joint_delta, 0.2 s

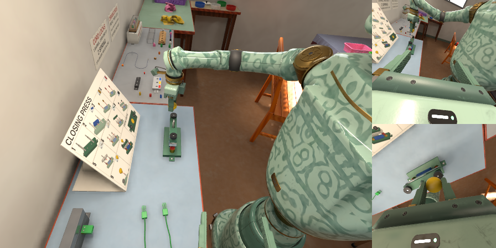R joints 55 53 -46 95 113 -127 -90, 481 -354 180, 0 0 -100, -24 -97 0, 36. L joints 18 37 0 114 154 -107 163, 358 172 315, -14 -97 -18, -99 12 10, 110. Torso joints 377. Base. Camera 503 326 738, -10 -71 -70, -99 4 10

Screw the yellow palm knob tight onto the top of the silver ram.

R502495483562522484488495 L500500500501500500500500 B500500500
